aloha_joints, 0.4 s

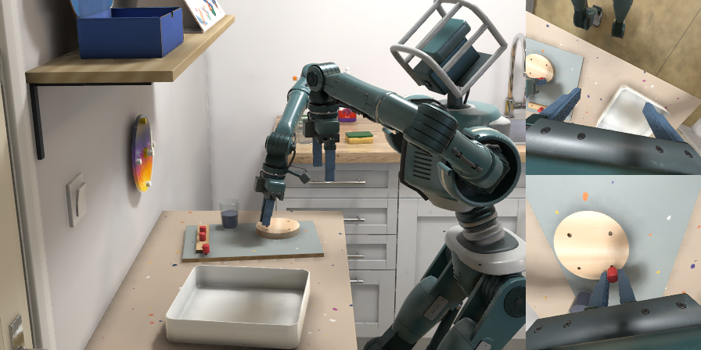R joints 116 27 -125 101 -81 59 -115, 498 -116 59, 20 2 -98, -5 100 1, 16. L joints 127 41 -97 101 -59 101 -118, 404 166 277, 0 0 -100, 0 100 0, 110. Torso joints 355. Base. Camera 778 1783 766, -14 -95 -29, -99 15 -2
[2.216, 0.707, -1.699, 1.763, -1.033, 1.764, -2.062, 1.00, 2.027, 0.465, -2.189, 1.758, -1.413, 1.026, -2.014, 0.15, 0.355, 0.000, 0.000, 0.000]

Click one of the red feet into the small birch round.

[2.216, 0.707, -1.699, 1.763, -1.033, 1.764, -2.062, 1.00, 2.005, 0.460, -2.199, 1.756, -1.435, 1.007, -2.001, 0.00, 0.355, 0.000, 0.000, 0.000]
